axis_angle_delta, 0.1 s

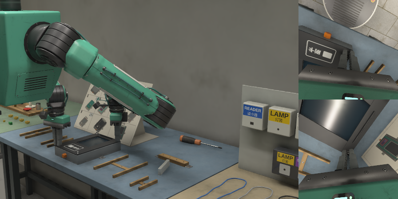R 474 -61 56, 1 0 -100, 75 66 1, 8. L 264 81 56, 0 1 -100, -22 98 1, 8. Base. Camera -654 -1344 638, 70 68 -23, 70 -72 0

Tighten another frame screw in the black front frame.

right position: -0.1 0.1 -0.1; rotation: -0.67 0.18 -0.72 0.3; gripper: 0.0
left position: 0.0 0.0 -0.2; rotation: 0.62 0.13 0.77 0.3; gripper: 0.0
base: 0.0 0.0 0.0
